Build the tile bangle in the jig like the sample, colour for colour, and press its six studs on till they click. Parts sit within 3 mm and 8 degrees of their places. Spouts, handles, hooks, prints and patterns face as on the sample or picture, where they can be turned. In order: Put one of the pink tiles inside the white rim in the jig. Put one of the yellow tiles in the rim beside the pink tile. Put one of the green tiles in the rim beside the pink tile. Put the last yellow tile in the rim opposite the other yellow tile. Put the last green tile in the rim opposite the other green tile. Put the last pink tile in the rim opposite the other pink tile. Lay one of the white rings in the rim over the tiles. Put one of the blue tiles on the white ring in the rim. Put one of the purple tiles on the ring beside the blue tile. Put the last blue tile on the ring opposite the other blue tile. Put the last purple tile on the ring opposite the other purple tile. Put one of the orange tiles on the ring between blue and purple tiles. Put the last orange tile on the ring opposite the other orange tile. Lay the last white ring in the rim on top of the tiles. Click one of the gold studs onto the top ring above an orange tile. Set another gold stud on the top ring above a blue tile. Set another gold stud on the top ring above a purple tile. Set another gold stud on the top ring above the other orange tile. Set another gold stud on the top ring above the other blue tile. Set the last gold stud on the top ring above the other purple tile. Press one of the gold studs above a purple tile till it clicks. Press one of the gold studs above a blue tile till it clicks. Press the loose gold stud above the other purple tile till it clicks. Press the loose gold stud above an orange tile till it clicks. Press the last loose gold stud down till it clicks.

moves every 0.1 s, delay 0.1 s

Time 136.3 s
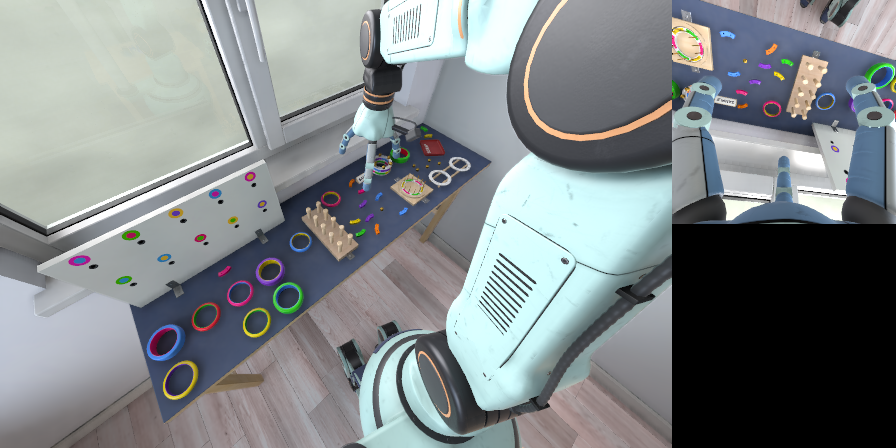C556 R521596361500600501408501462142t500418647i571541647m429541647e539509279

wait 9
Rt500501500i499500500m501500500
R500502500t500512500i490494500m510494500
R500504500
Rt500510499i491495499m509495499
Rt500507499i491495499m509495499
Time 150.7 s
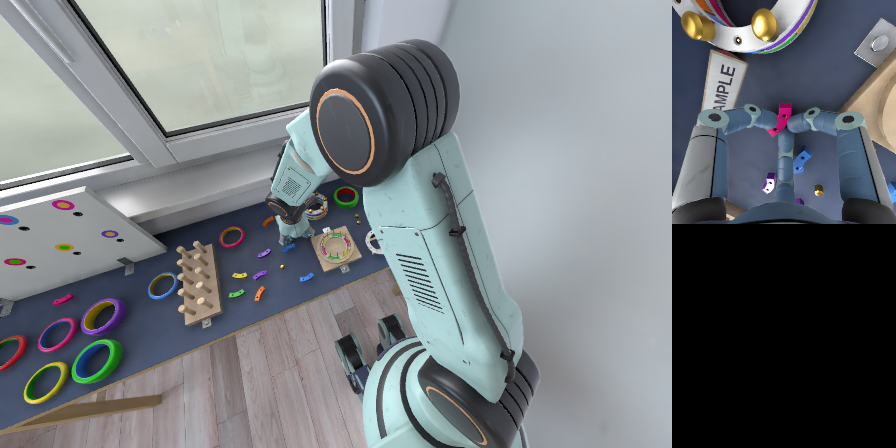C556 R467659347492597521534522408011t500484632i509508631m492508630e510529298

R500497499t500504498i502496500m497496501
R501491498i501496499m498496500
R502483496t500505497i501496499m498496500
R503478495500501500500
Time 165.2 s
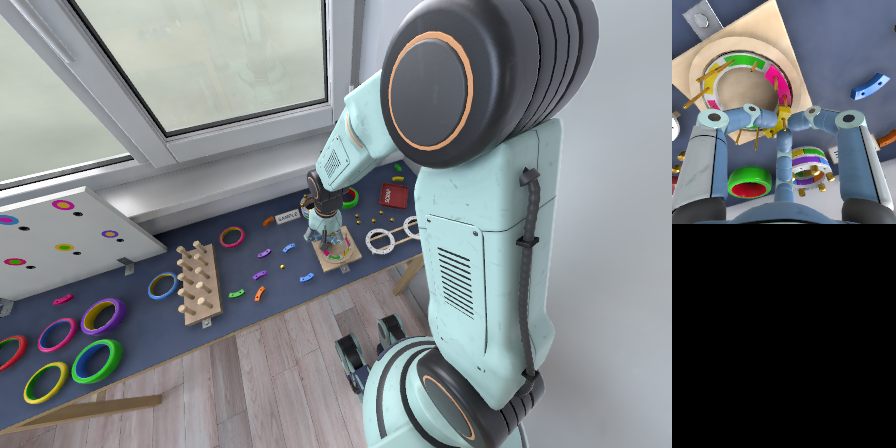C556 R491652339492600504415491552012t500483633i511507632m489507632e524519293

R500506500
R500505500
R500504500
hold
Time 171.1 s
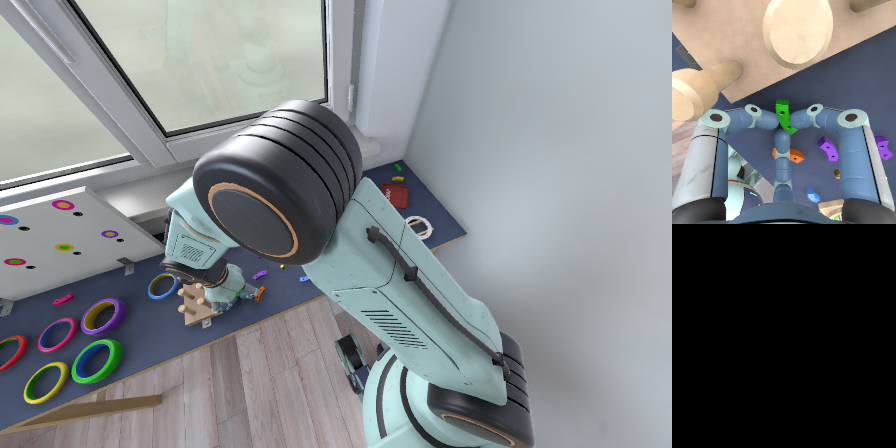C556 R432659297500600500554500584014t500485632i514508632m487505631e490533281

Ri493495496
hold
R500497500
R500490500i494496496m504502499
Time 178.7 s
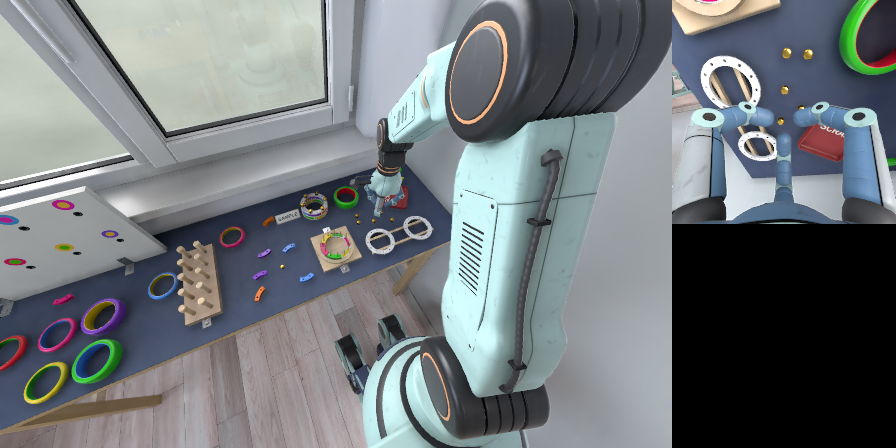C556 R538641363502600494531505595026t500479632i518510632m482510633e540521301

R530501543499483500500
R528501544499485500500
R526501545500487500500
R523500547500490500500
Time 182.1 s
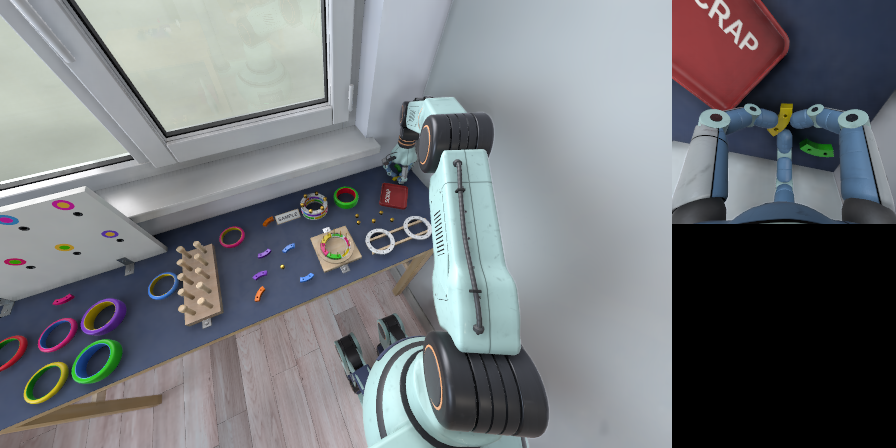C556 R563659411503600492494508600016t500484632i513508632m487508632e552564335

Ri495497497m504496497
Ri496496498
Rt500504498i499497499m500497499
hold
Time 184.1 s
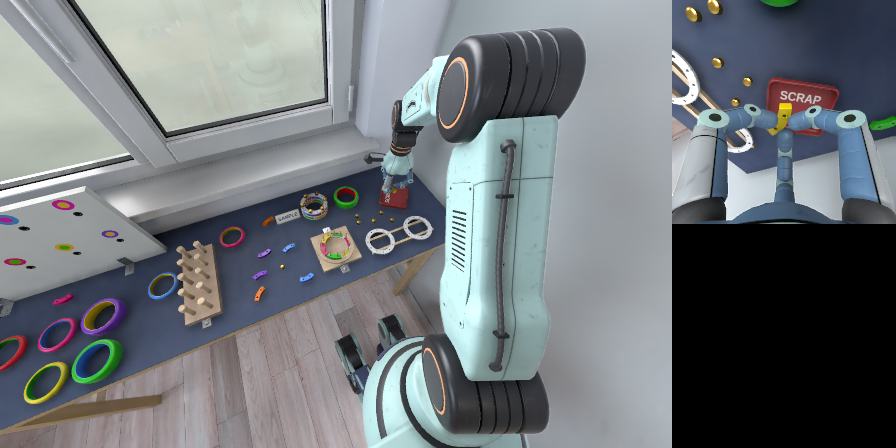C556 R547642380502600495564502577012t500484632i511507631m490507632e543529312

R470500457501536499500
R470499458501536499500
R470499458501536500500
R471500457501536500500
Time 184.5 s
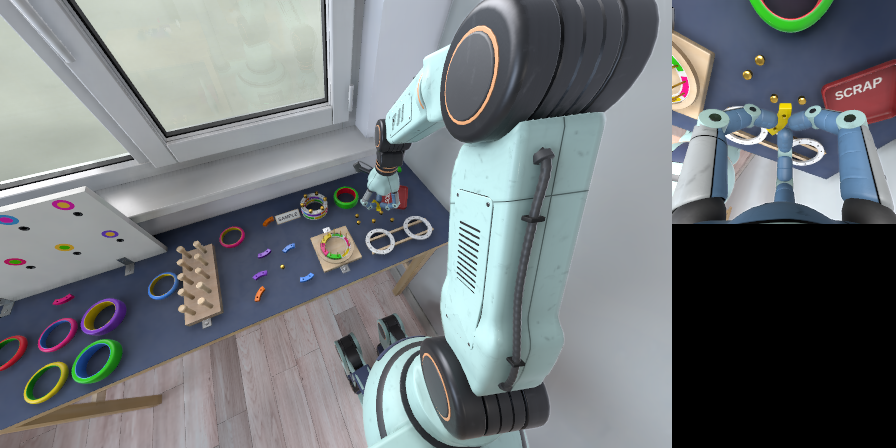C556 R534642361502600497594499534012t500484632i511507631m490507632e538520300

R471500457501536500500
R471500459500535500500
R472500461500533500500
R475501464501531500500
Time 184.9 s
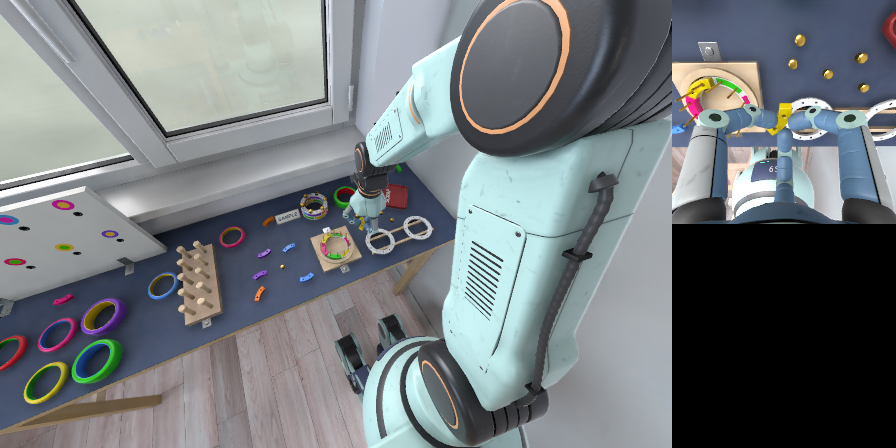C556 R520642343501600499598499481012t500484632i511507631m490507632e535514288

R477501467501528500500
R482502474500522501500
R488503484500515501500m500494498
R494502492499508501500
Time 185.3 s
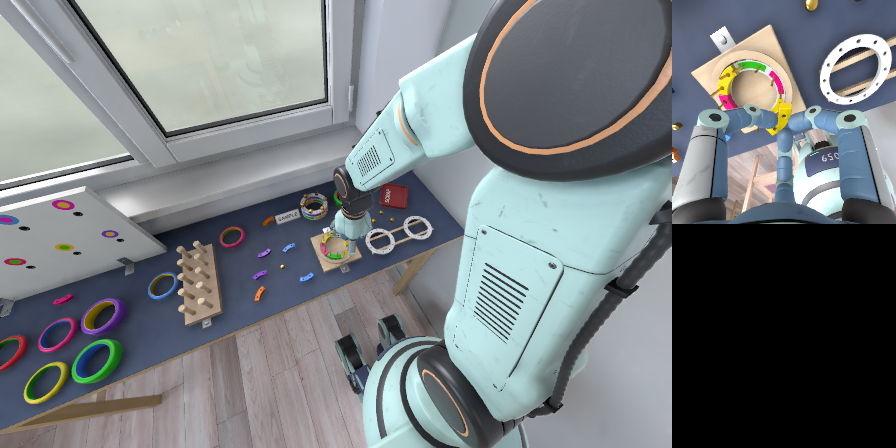C556 R510643329500600501582500443012t500484632i511507631m490507632e534511281

R498501497
hold
R500500500500500500500
hold
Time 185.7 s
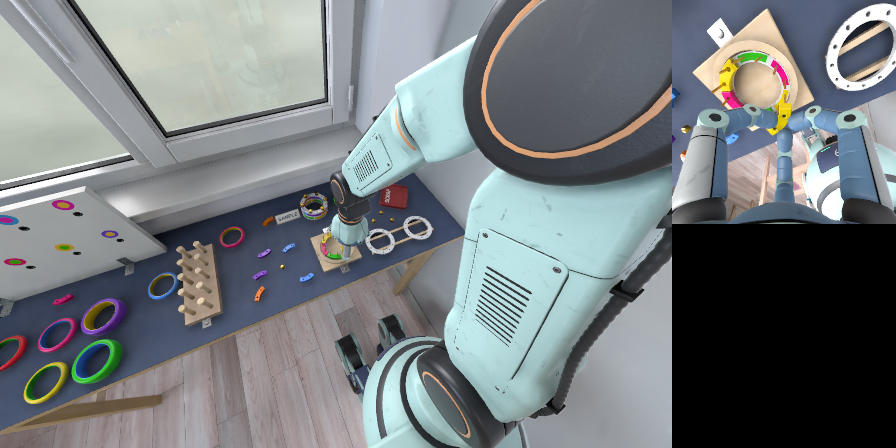C556 R509643326500600500578500438012t500484632i511507631m490507632e534511281

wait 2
R501500501497500501500
R501501501494500502500
R501503501
R500504501
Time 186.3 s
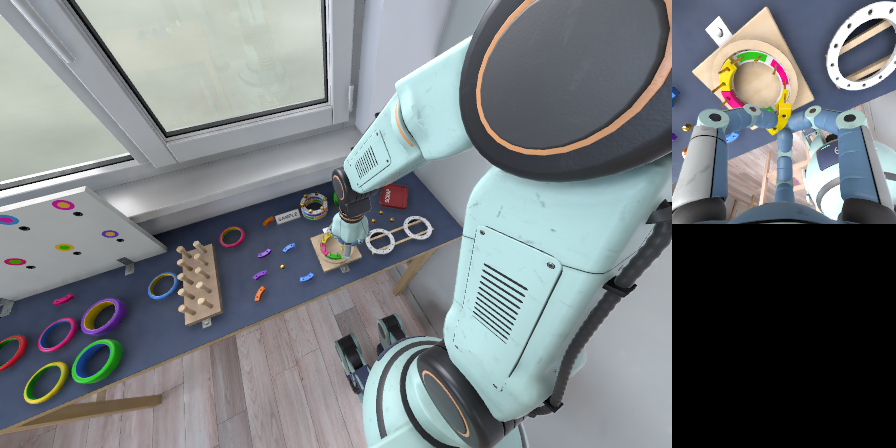C556 R509643327498600496578499438012t500484632i511507631m490507632e534512282

R500505500
R500506499
R500506500
R500505500
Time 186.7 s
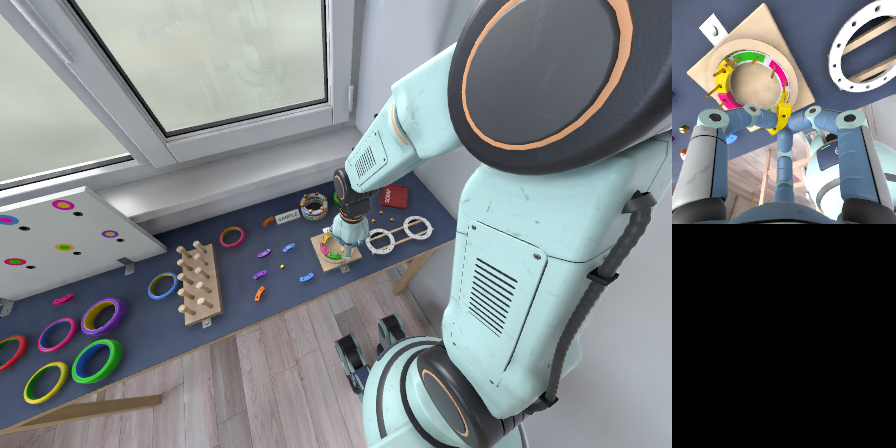C556 R509645327498600495578498438012t500484632i511507631m490507632e533513284

R500505500
R500505500
R500505500
R500506500
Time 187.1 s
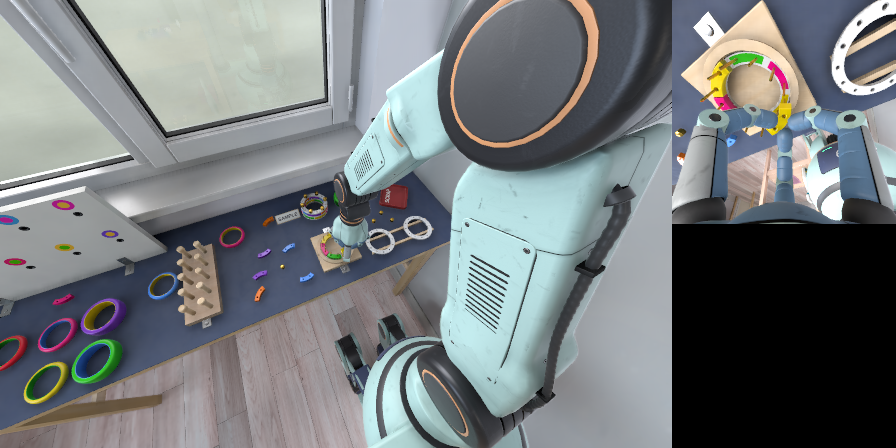C556 R509648327498600495578498438012t500484632i511507631m490507632e532514286

R499506500
R499505501
R500505501
R500505500
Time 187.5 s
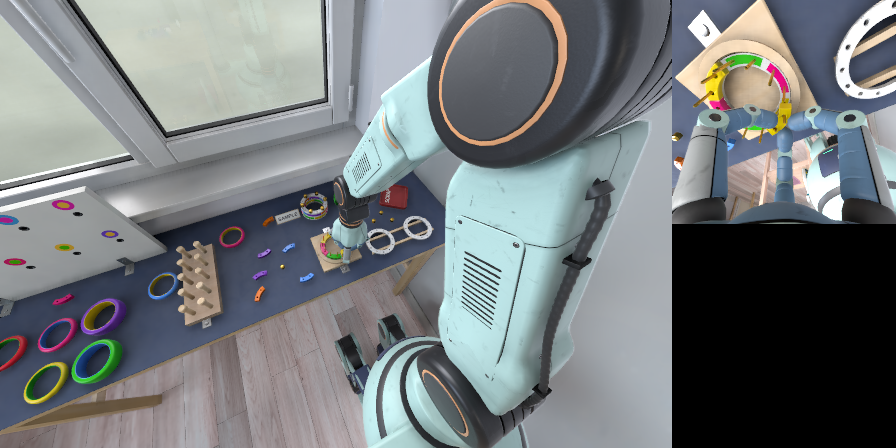C556 R509650327498600494578498438012t500484632i511507631m490507632e531515288

R500506500
R500506500
R500505500
R500505500
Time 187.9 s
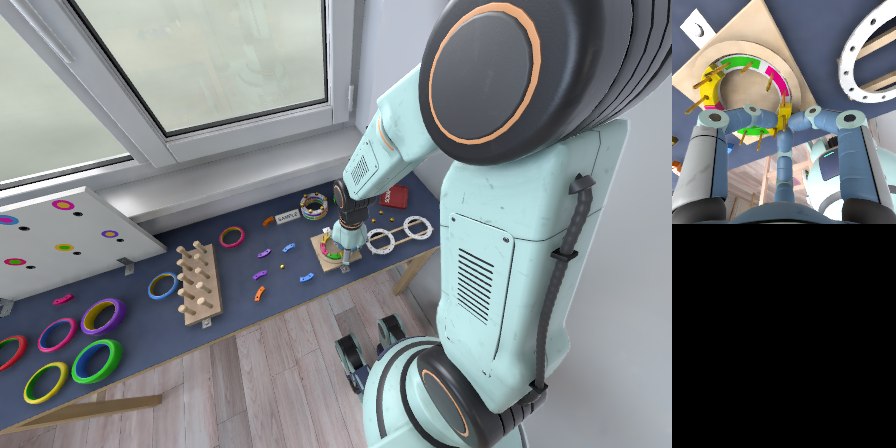C556 R509653327498600495578498438012t500484632i511507631m490507632e530516289

hold
hold
hold
Rt500504497i500498499m500497499
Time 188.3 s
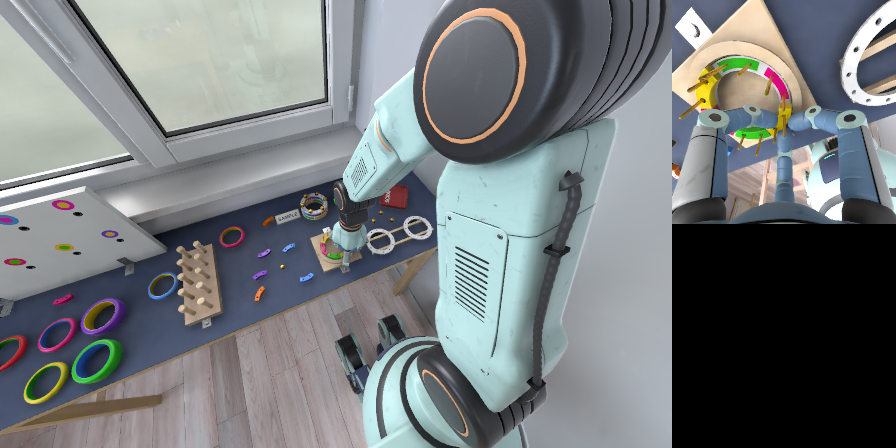C556 R509654327498600495578498438012t500484632i511507631m490507632e530516290

Rt500501500i499500500m501500500
R500499500t500498500i502501500m498501500
R500498500t500495500i504502500m496502500
R500492500t500495500i505502500m495502500
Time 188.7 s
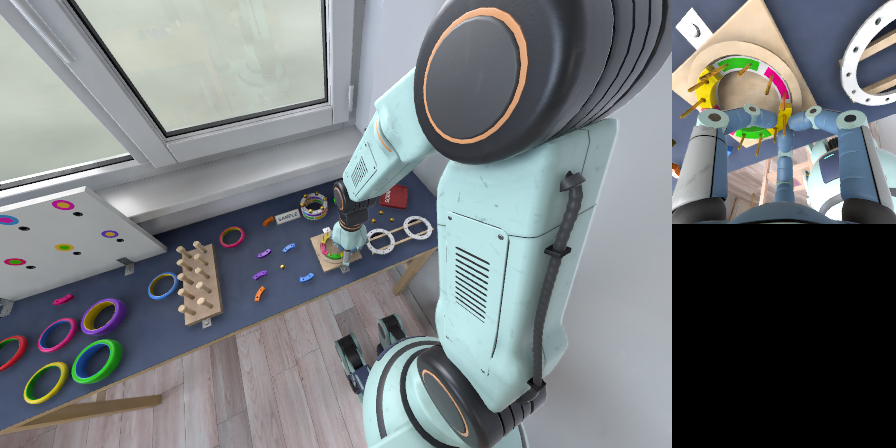C556 R509654327498600495578498438014t500483632i512508631m489508632e530516290

R500485500t500497500i505502500m494503500
R501477501500499501500i503501501
R502472503500496501500i502501501
R506473511501486500500m498500501
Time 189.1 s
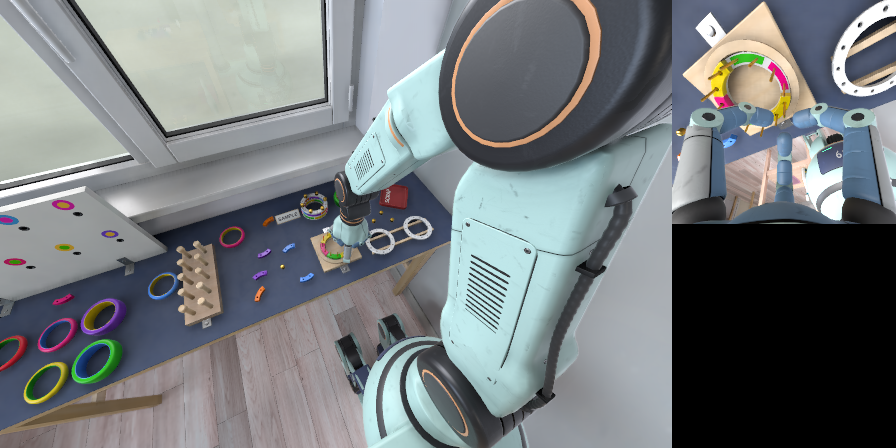C556 R509646327497600495579499439025t500479632i517510632m483511632e532513285

R511478519503475500500
R515486526504467501500
R517493529504462500500
R519497531504459499500
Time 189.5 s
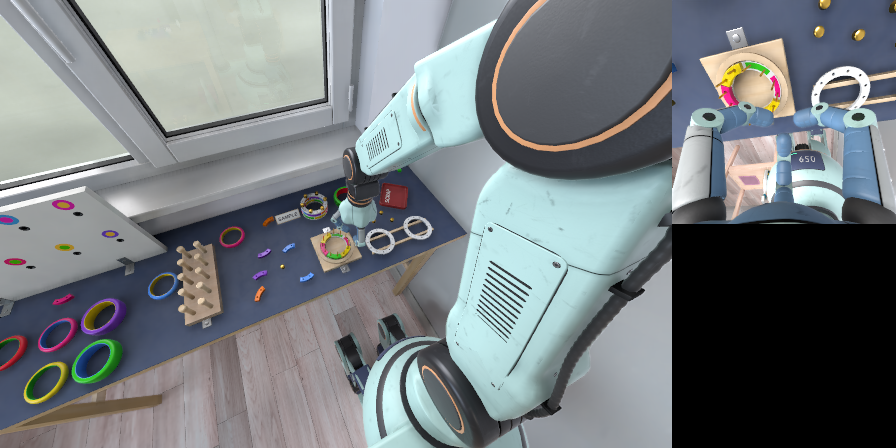C556 R514637336498600498597502475026t500479632i517510632m482511633e536511281

R520500531505458499500
R520500532505457499500
R520500533505456498500
R519501533505457497500
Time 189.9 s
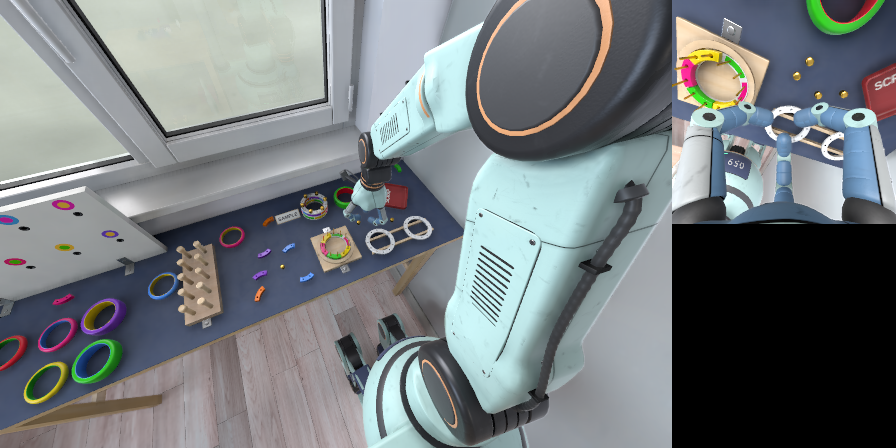C556 R523637350499600504593499537026t500479632i517510632m482511633e537513286

R520501533505456496500
R520500532505456495500
R520500532504457495500
R520500533504457494500
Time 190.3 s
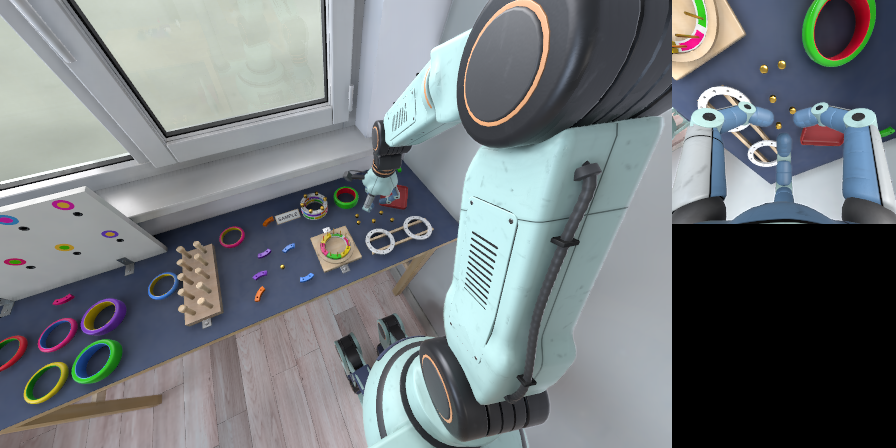C556 R532637364501599510550491586026t500479632i517510632m482511633e538516293

R521501534504457494500
R522501536504458493500
R524500539504458492500
R526500542504460492500
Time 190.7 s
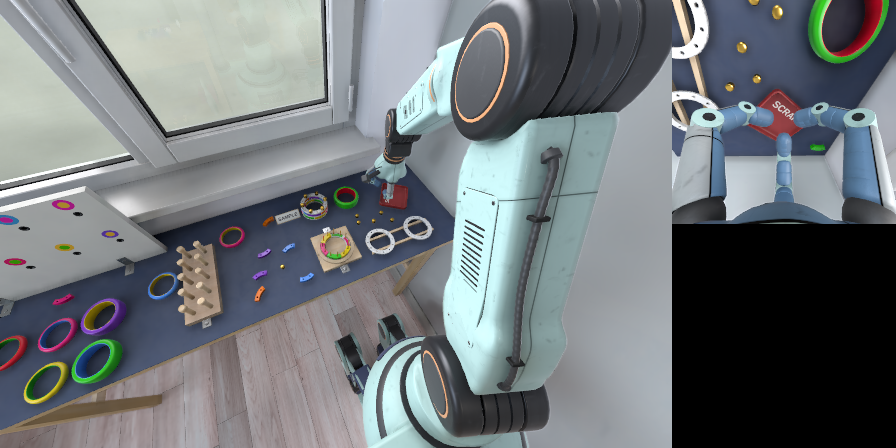C556 R542637380502599516487484598026t500479632i517510632m482511633e541521301

R527501545504464493500
R528501546503470494500
R528501546502478495500
R527502545502487497500
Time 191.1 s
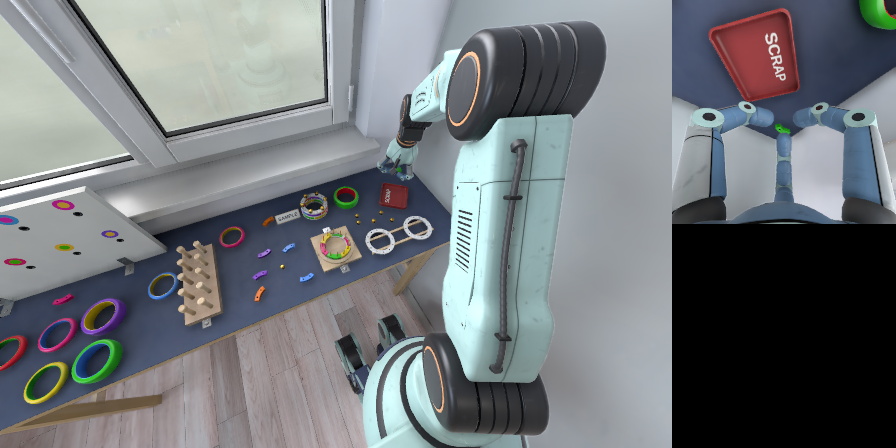C556 R554637400502598521440485579026t500479632i517510632m482511633e546529312

R525505543502494498500
R521513537501498499500
R515522529
R509526520
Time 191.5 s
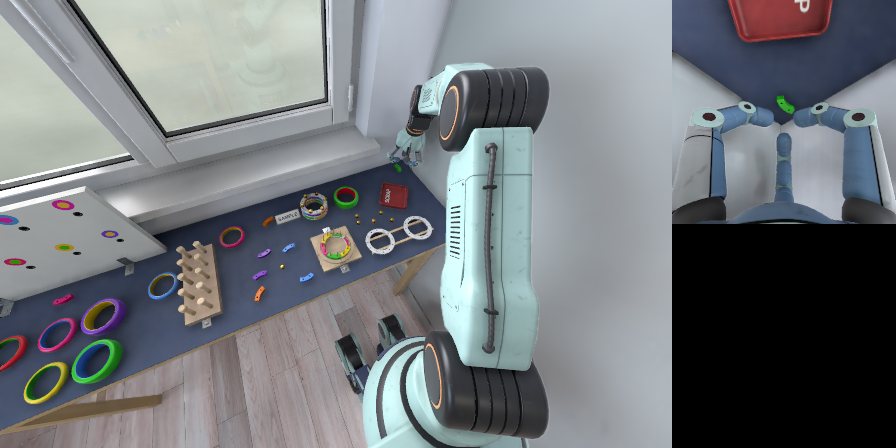C556 R565641417503598521433486573026t500479632i517510632m482511633e551543324

R505526514
R503521509
R501516505
R500508501
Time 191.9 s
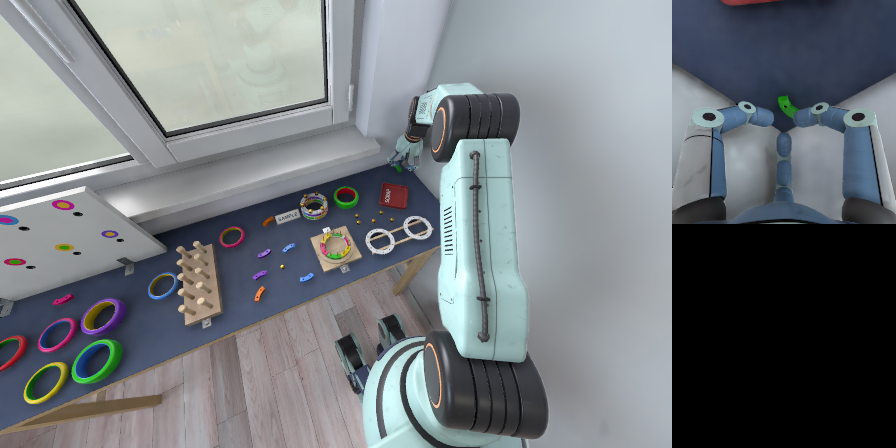C556 R567652423503598522433486573026t500479632i517510632m482511633e554554331

hold
hold
hold
hold
R500504500
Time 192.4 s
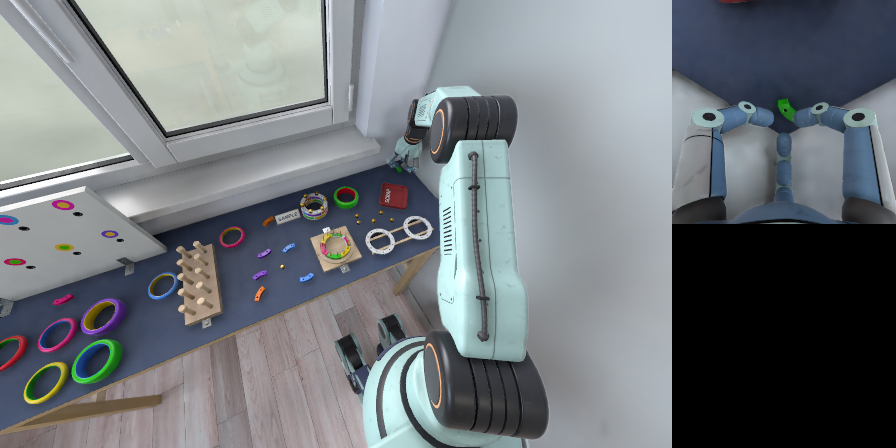C556 R567653423503597522433485573026t500479632i517510632m482511633e554555331

R500508501500501500500
R501510501
R501510501
R500509501
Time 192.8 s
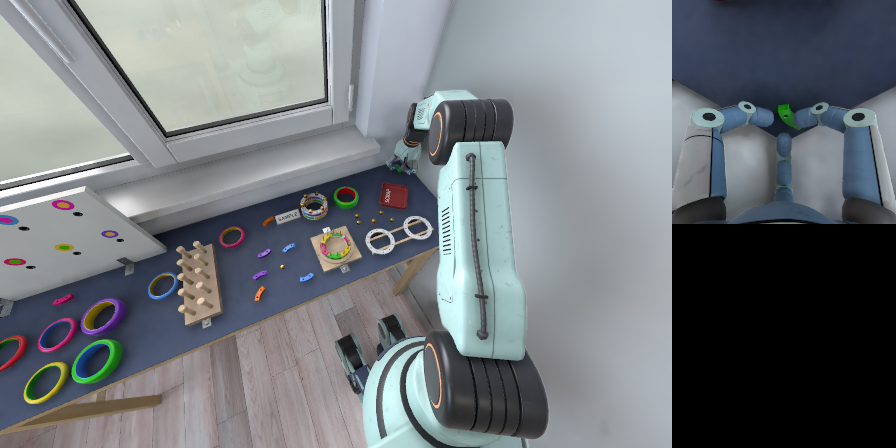C556 R567656423503597522434485574026t500479632i517510632m482511633e554556332

R500507501
hold
hold
hold
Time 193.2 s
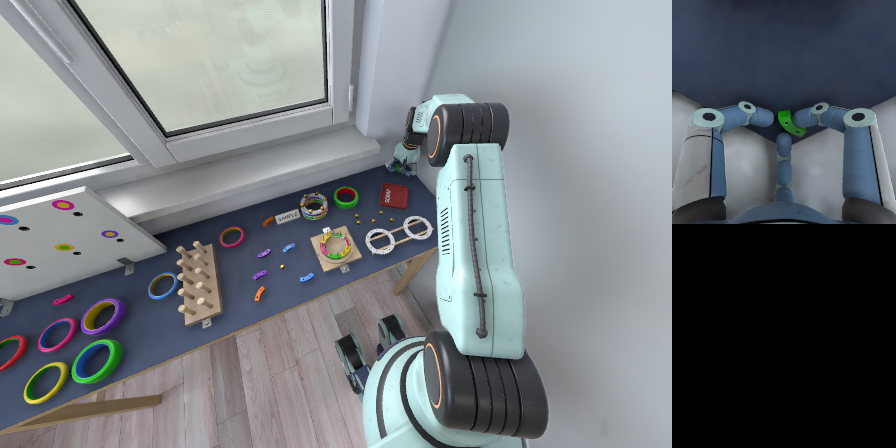C556 R567659423503597522434485574026t500479632i517510632m482511633e554558333

Rt500505500i496498500m504497500
hold
Rt500505501m505497500
Rt500504500i496497500m505498499
Rt500504500m505498500
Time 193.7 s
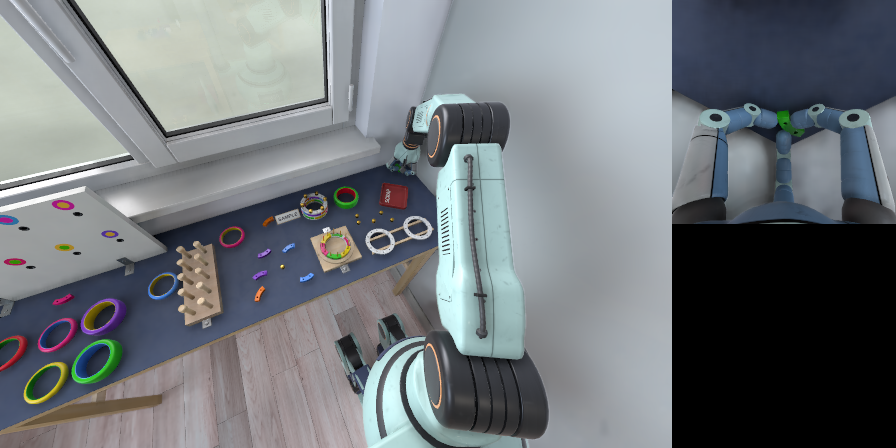C556 R567659423503597522434485574017t500484633i514509632m486508633e554558333

Rt500500499i500499499m501500499
Rt500501498i497498497m503498497
Rt500503497i494497495m506497495
Rt500504497i492496495m507497495
